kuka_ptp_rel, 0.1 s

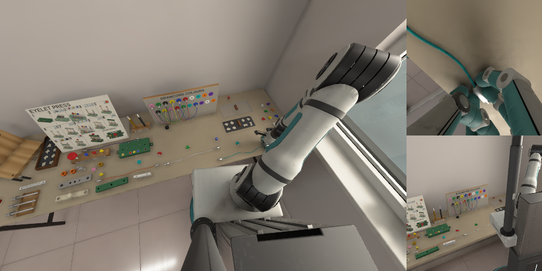R joints 42 34 129 -2 16 40, 346 -262 17, 0 -2 -100, 18 -98 2, 26, tips 0 28 100, 16 -5 146, 12 13 147, -11 13 147, -15 -5 146. Torso joints 709. Base. Camera 7 180 837, 48 -4 -88, -8 -100 0

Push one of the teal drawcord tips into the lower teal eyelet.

GRIP(8.1)
SET_middle({middle_x -2.2, middle_y -0.2, middle_z -1.1})
SET_ring({ring_x 1.5, ring_y -0.5, ring_z -1.4})
